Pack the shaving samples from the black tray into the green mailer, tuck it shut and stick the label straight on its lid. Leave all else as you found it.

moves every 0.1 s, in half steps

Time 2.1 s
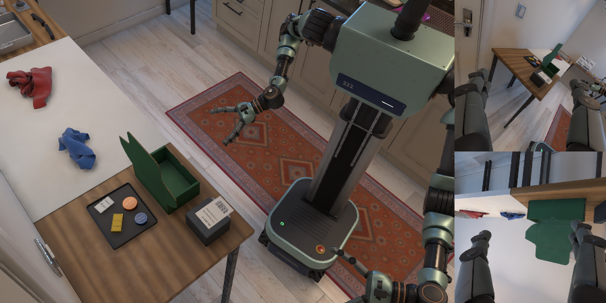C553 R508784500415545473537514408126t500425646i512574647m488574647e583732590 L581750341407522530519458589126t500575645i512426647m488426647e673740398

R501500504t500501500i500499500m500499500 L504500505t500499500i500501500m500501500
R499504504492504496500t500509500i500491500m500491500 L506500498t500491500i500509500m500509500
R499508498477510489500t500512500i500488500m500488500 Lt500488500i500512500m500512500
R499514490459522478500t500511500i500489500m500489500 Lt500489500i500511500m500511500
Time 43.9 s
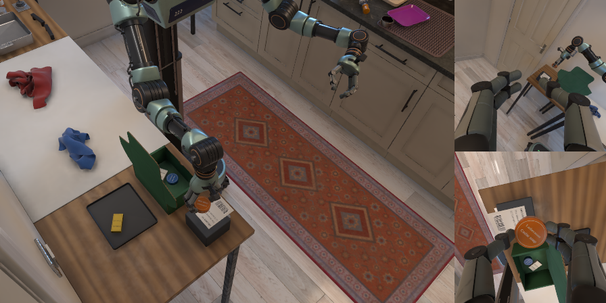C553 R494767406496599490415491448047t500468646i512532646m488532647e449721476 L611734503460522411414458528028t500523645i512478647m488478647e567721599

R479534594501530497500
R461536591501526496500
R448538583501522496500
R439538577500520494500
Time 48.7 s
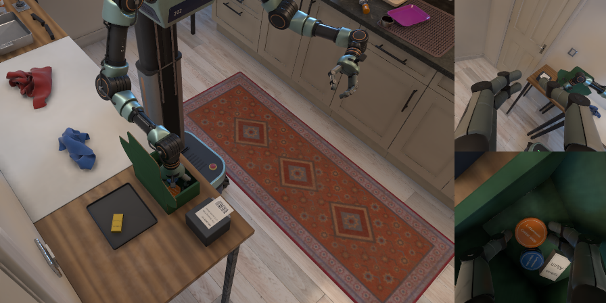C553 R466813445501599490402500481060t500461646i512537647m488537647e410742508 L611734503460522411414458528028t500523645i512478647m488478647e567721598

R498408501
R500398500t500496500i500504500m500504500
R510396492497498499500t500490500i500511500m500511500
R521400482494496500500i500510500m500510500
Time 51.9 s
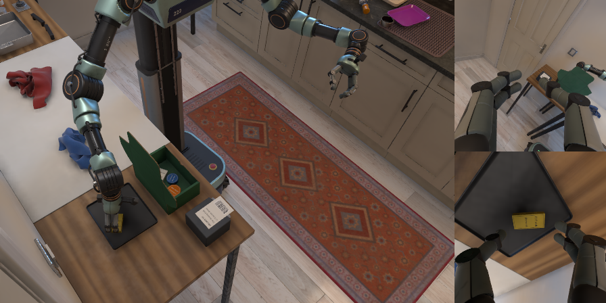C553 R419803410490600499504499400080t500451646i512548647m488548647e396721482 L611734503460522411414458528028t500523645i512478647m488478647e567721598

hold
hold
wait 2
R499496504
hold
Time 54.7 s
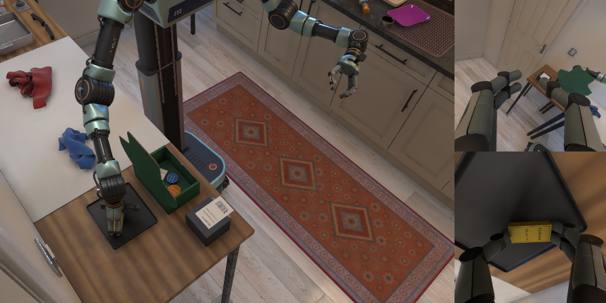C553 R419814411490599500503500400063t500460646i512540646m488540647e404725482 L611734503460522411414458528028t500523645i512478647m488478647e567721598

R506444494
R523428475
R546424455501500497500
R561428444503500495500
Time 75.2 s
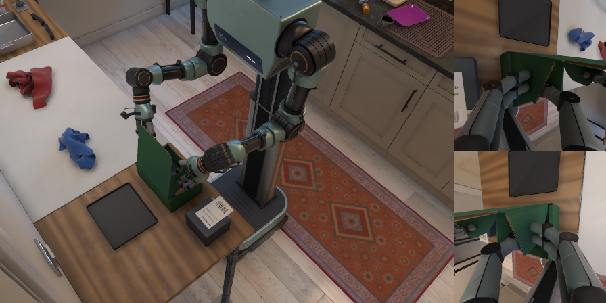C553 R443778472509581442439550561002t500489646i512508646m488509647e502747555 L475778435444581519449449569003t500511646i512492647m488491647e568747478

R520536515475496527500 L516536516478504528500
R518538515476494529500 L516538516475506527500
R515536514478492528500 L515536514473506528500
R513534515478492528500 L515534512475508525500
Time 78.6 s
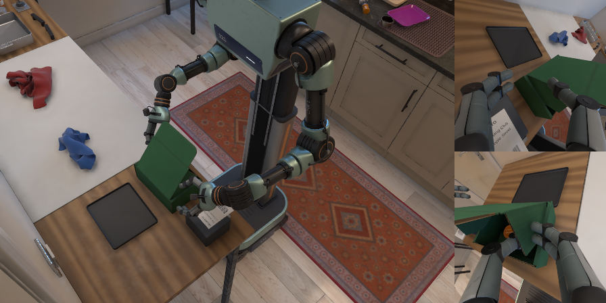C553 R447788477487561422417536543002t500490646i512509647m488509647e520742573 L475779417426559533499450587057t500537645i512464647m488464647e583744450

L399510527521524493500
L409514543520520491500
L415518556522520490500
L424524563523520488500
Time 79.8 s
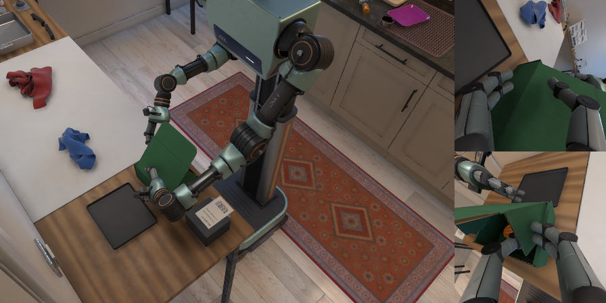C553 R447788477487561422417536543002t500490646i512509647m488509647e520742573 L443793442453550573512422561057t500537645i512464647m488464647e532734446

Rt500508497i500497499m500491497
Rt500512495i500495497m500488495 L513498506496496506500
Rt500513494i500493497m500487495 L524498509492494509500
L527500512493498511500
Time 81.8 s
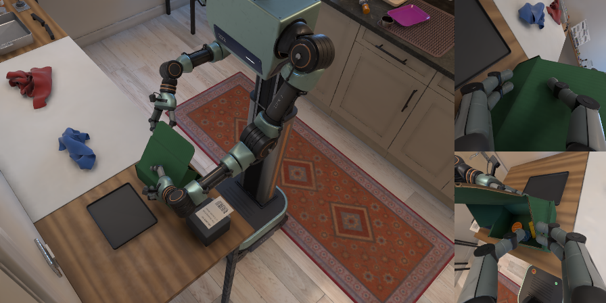C553 R454777486489560421416537540018t500482645i512517646m488517646e526738582 L447793443448550569516427566056t500537646i512464647m488464647e541740452

R508478548494472506500t500505498i500496499m500496499
R509486539492466509500t500501500i500499500m500499500
R516484528490464508500t500504499i500497499m500497499
R527480518490466508500t500499500i500501500m500500501 Lt500500499
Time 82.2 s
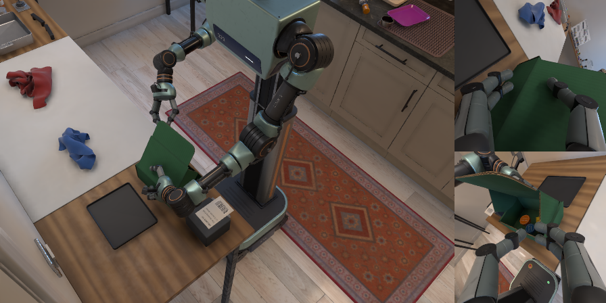C553 R456773492504556417408534519013t500485644i512515646m488515646e511735601 L447794444448550569516427566056t500537646i512464647m488464647e540740452

R537476515490466508500t500504499i500497499m500497499
R542470511490466508500t500497501i500502501m500502501
R543464509487464506500t500501500i500499500m500499499
R543462502487464506500t500497501i500501501m500501501 Lt500501500
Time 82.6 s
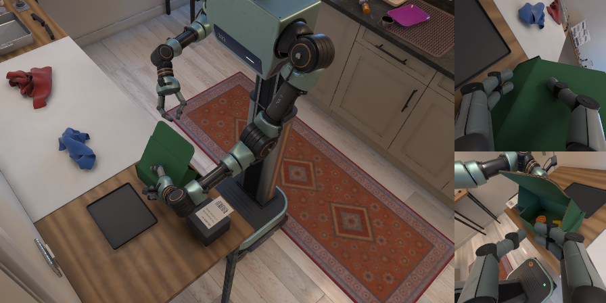C553 R465765494525549417405528488012t500486644i512515646m488514646e503732608 L447793443448550569516427566056t500536645i512464647m488464647e541740452

R541458497489466506500
R540454489489466506500
R539456483487466506500
R535458473488466508500
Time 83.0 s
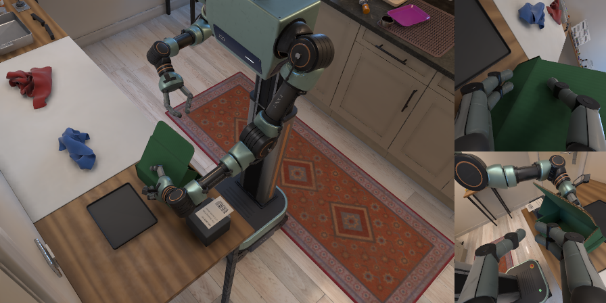C553 R474755491543544421410521462014t500484645i512515646m488515647e502736602 L447793443448550569516427566056t500537645i512464647m488464647e540740452

R531464466491466509500
R523474461491466509500
R516482459491468509500
R510494461492472509500
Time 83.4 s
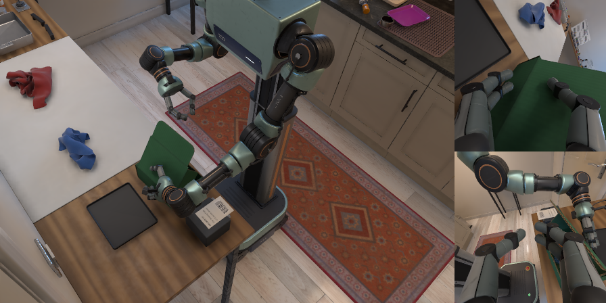C553 R478749482558542430420511440014t500484645i512515646m488515647e505745579 L447793443448550569516427566057t500537645i512464647m488464647e541740452

R506504466494478508500
R504506480497488505500
hold
R504504505500500500500
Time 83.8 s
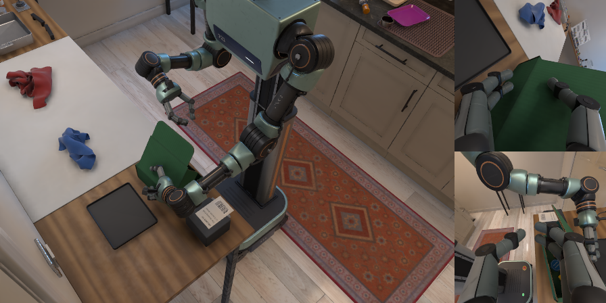C553 R479749478562543434425508434014t500484645i512515646m488515647e505746566 L447794443448550569516427566057t500537645i512464647m488464647e541740452

hold
hold
hold
hold
R505502503 L504498505t500500501
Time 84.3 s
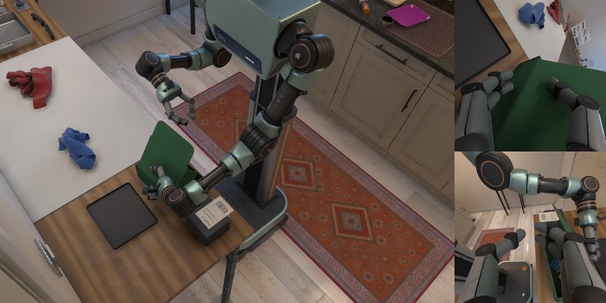C553 R479750478562542434425508434014t500484645i512515646m488515647e505746567 L447793443448550569516427566057t500537645i512464647m488464647e541740452

hold
hold
hold
R487502492500494500500
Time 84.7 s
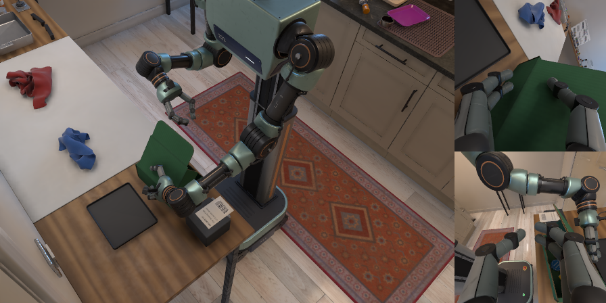C553 R479750478562542434425508434014t500484645i512515646m488515647e506746567 L447793444448550569516427566056t500537646i512464647m488464647e541740452

R475506483500490500500 Lt500501500
R481514487
R497520499 Lt500501499
R511522507499502503500
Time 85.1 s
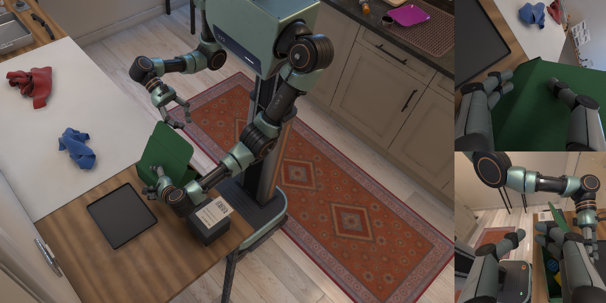C553 R476752476565542437428508431014t500484645i512515646m488514647e500747563 L447793443448550569516427566057t500537646i512464647m488464647e541740452

R515524512m500501500 Lt500500499
R514526510499502503500m500502500
R513528508 L503500501
R511528507501500502500m500503500
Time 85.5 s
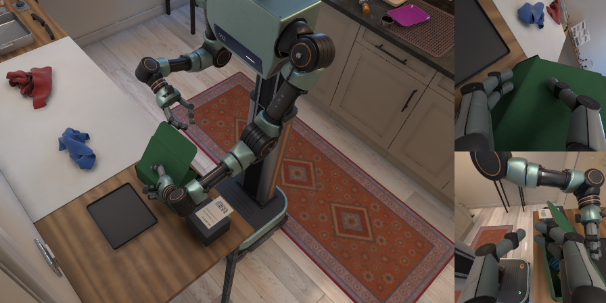C553 R478756478563544435427505432013t500484645i512515646m488513646e505746566 L447793444448550569516427566056t500537645i512464647m488464647e541740452

R511528507499498504500 Lt500500501
R514530510498496507500
R515536512499494511500m500503501
R515542514498492513500m500504501
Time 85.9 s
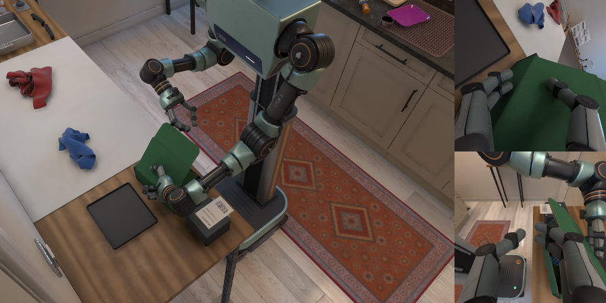C553 R480762481560548436428497430014t500484645i512515646m488514646e509746568 L447793444447550569516427566057t500537646i512464647m488462647e541740452

R513548515497490516500 Lt500501500m500502499
R510554511497488516500
R507556508497488516500
R506556506497488518500 Lm500506500
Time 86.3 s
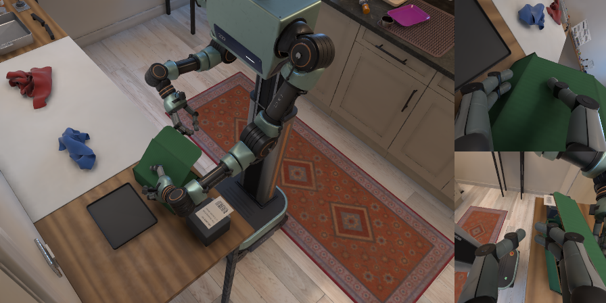C553 R482772484557554439435485426014t500484645i512515646m488514646e513744570 L447793443447551568517427567059t500537646i512464647m488460646e540740452

R503556503499488515500 Lm500507500
R500554500499488511500m500504501
R494552496501492508500m500505501 Lt500499499i500501499m500503500
R487548485 Lt500495499i500504499m500504500
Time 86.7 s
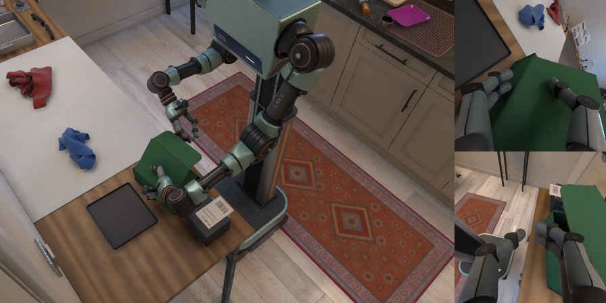C553 R481783483555559441440479423014t500484645i512515646m488515647e514744570 L447793443447550569516427566058t500538645i512465646m488461646e540740452

R480542479 Lt500491499i500506499m500506500
R475530477504498494500m500500499
R470520474508498491500m500497499 Li500504500m500504500
R473510477513498487500 Li500503500m500504500
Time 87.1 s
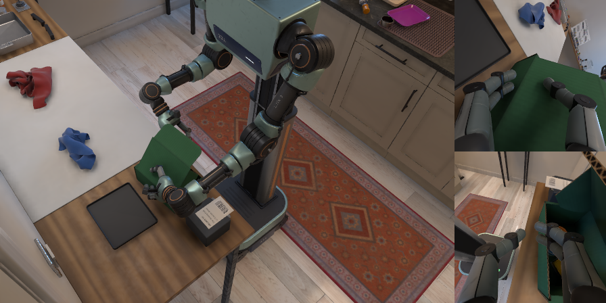C553 R475788477559558444441485421015t500484645i512515646m488517646e506746564 L447793444448550569516427566046t500530645i512470646m488465647e541740452

R479502482516500486500m500498500 Lm500503500
R491500491511500490500
hold
R503500503 Lt500500501
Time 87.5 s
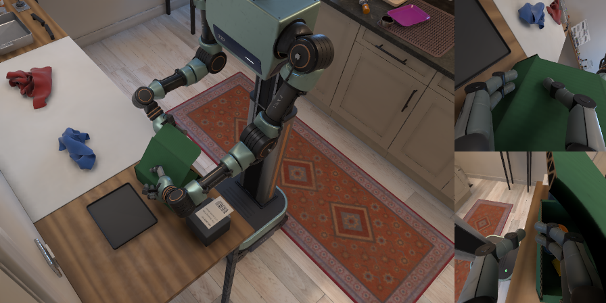C553 R473788475563558448440494420014t500484645i512515646m488515647e500747559 L447793443448550569516427566044t500530645i512471646m488467647e541740452

hold
Li500500501
Lt500506500i500493501m500498500
R501504504500498500500 L503500503495500504500
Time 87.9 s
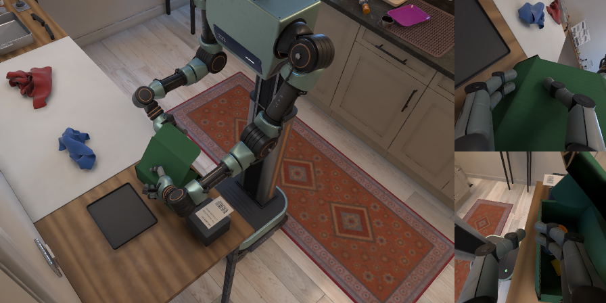C553 R473788476563558448440494420014t500484645i512515646m488515647e500747559 L447793444448550569516427566045t500531645i512470647m488467647e541740452

R502508506500492500500 L504500505491500509500t500506500
R505510509503490497500 L506500506485500513500t500504500i500497500m500498500
R508508510506494494500 L507500508484500514500t500503500
R509508509511498490500 L507502508485502513500t500503500
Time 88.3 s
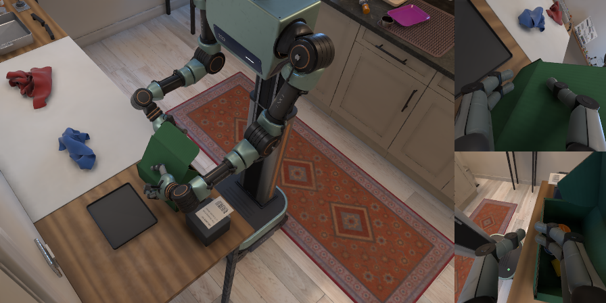C553 R474789477567558453444498417014t500484645i512515646m488515647e499747558 L447793444442552563523436574054t500535645i512465647m488465647e544742456

R509510509515498487500 L508506510485502513500
R508510506516500486500 L509508509484500514500t500504501
R506512504516500486500 L512512511483502512500
R506514504515498487500 L513516513483502512500t500505501
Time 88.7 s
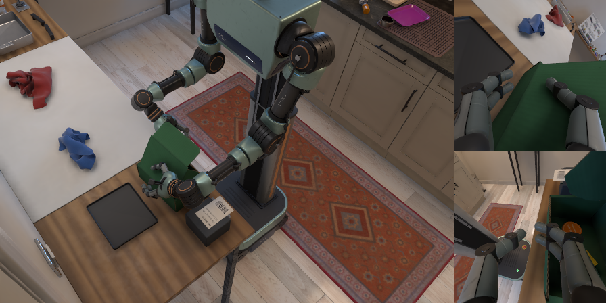C553 R476790480570557457443507418014t500484645i512515646m488515647e498747557 L447791443436552557529447580053t500534645i512464647m488464647e548743460

R506514504515498487500 L515520514483502512500t500506501
R505514503515498487500 L516524516483502512500t500507501
R505514503511496488500 L516526518481504513500t500507501
R505504503508496491500 L516528518479504513500t500508501
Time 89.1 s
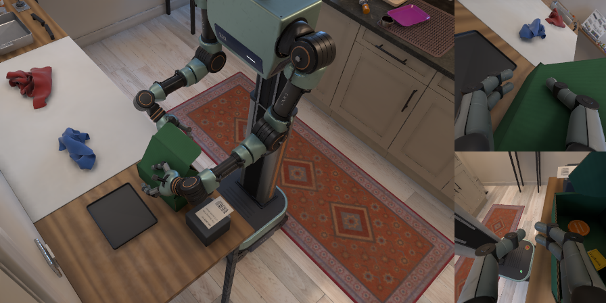C553 R478792482571556457443510418014t500484645i512515646m488515647e499747559 L447791444431550552534459585053t500535645i512464647m488464647e550745463

R509482508504496494500 L516530518477502514500
R504464505500496500500 L516530516478502516500t500508502
R495448491492500507500 L511522515479502518500
R480454473489510510500 L510512511477500518500
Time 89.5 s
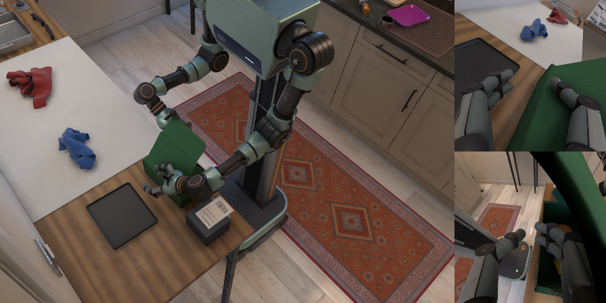C553 R478785481568557454442504419014t500484645i512515646m488515647e502747561 L448794445427549547537472588061t500542646i512464647m488464647e555746468

R463478451491522505500 L512508511477500518500t500501500
R456506443496526499500 L512502511482500515500t500498500
R462530449499520498500 L515496512490500508500t500499499
R476548466506512500500 L520486508t500502499
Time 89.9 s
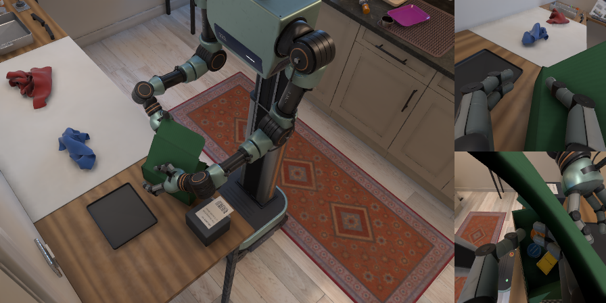C553 R469784472557553437428497431012t500484645i512513646m488512646e500747561 L449790444423548543541485590052t500533647i512464647m488464647e557746469

R490560478m500504501 L532480496t500506498
R504556486m500504501 L538480481
R508548491m500503501 L544480473t500513500
R506532494m500502500 L541476471t500513501
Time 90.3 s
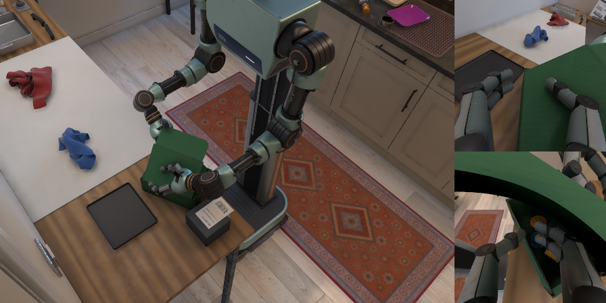C553 R469793470556555438427498432014t500484645i512515646m488515647e499747559 L456785439422547541539486591055t500537645i512464647m488464647e564747468

R504516499506498498500m500502500 L538476475
L528482482t500506500
L515490493t500498500
R503502503 L504498501t500494500
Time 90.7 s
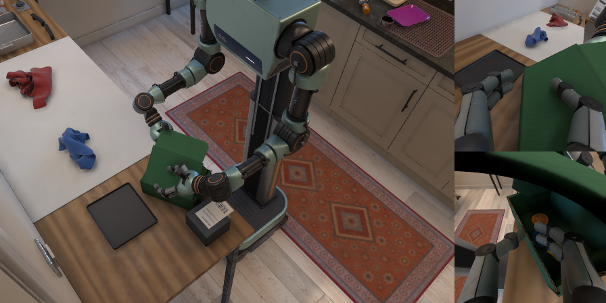C553 R469794470557556440427500431015t500484645i512515646m488517647e498747558 L460781436422547541539486591061t500542645i512464647m488464647e570747465

Rm500499500
hold
Rm500498500 L503504501503498497500
L501510502512492492500
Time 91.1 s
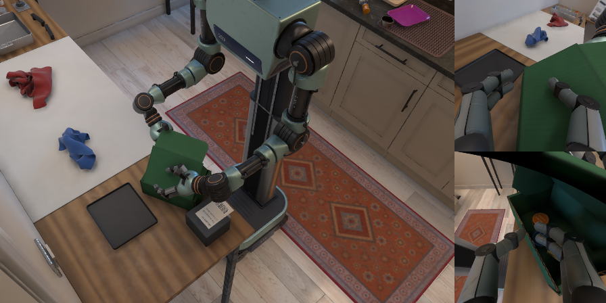C553 R469794470557556440427500431014t500484645i512515646m488515647e498747558 L460782436422548541538483591057t500538645i512464647m488464647e569747465

L500514500520486489500
L500518500525484485500
L501520502527484485500
L501518502528482484500
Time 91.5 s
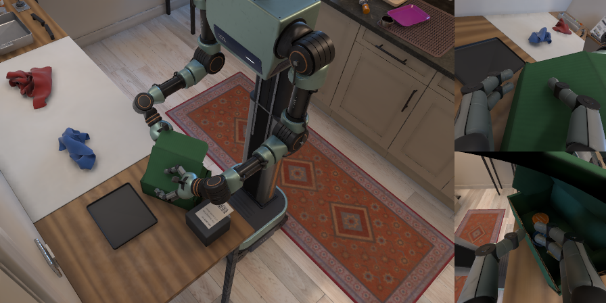C553 R469794470557556440427500431014t500484645i512515646m488515647e498747558 L460786435422548541524463590056t500538645i512464647m488464647e569747464

L500518500528482482500
L498518501526482483500
L499520503526482483500
L501520502528482484500
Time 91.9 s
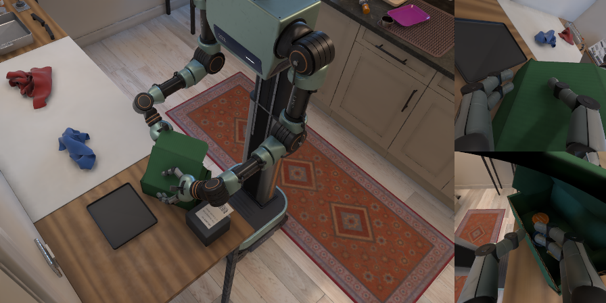C553 R469794470557556440427500431014t500484645i512515646m488515647e498747558 L459790435423550540506443582056t500538645i512464647m488464647e567747464

L500516500527484485500
L500516500527484485500
R503498503 L502516506521486487500
R501488504 L506512513
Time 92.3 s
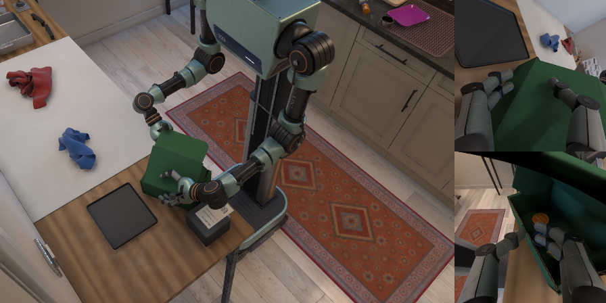C553 R469793470557556440427500431014t500484645i512515646m488515647e498747558 L459793435424550541491429570056t500538645i512464647m488464647e566747463

R510486516 L507508515503498497500
R521492537
R532500551496498501500 L504502505
R541508552492494501500 Lt500499500
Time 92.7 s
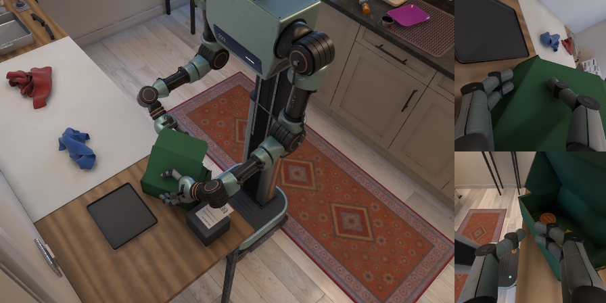C553 R472791476557556440428499431014t500484645i512515646m488515647e502747564 L460793436424550541490429569056t500538645i512464647m488464647e566747465

R546524537486488503500
R547538514479480505500
R545546496475478508500
R543548490475478508500
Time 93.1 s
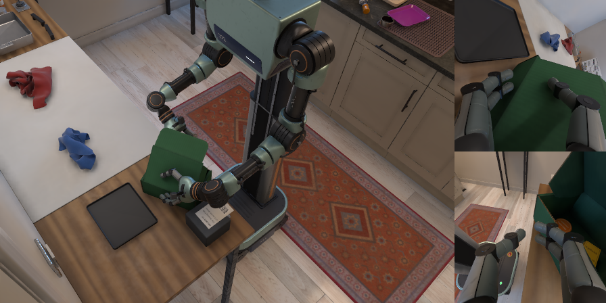C553 R483800479563549440439484423014t500484645i512515646m488515647e506746566 L460793436424551541490429569056t500537645i512464647m488464647e566747464

R535552490481482506500
R518552490489490504500
R506540494494494502500
R502520499
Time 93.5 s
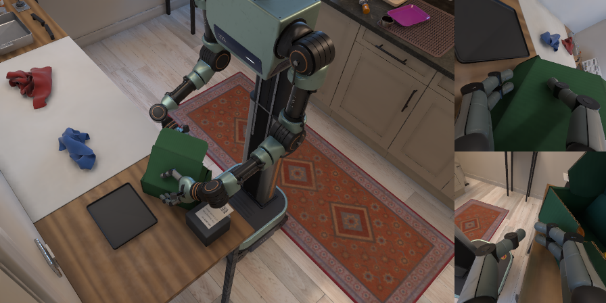C553 R486809477567545441445477420014t500484645i512515646m488515647e504747561 L460793436424551541490429570056t500537645i512464647m488464647e566747465

hold
hold
Lt500499501
hold
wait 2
